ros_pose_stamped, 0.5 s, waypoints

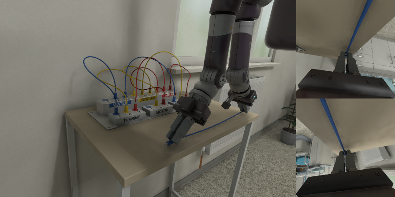R 316 -319 29, 2 -69 -72, 100 1 3, 10. L 311 148 28, -1 69 -72, -100 -3 -1, 11. Base. Camera 10 507 284, 73 -62 -30, -63 -78 6
right_pose: {position: {x: 0.3161, y: -0.3188, z: 0.0286}, orientation: {x: 0.658, y: 0.654, z: -0.253, w: 0.273}}
right_gripper: {position: 0.0102}
left_pose: {position: {x: 0.3113, y: 0.1475, z: 0.0283}, orientation: {x: -0.666, y: 0.646, z: 0.263, w: 0.265}}
left_gripper: {position: 0.0112}
base: {forward: 0.0000, left: 0.0000, turn_left: 0.000}

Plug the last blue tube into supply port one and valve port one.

right_pose: {position: {x: 0.3113, y: -0.3198, z: 0.1255}, orientation: {x: 0.842, y: 0.468, z: -0.162, w: 0.215}}
right_gripper: {position: 0.0002}
left_pose: {position: {x: 0.3082, y: 0.1502, z: 0.1214}, orientation: {x: -0.775, y: 0.580, z: 0.159, w: 0.194}}
left_gripper: {position: 0.0004}
base: {forward: 0.0002, left: -0.0001, turn_left: 0.000}
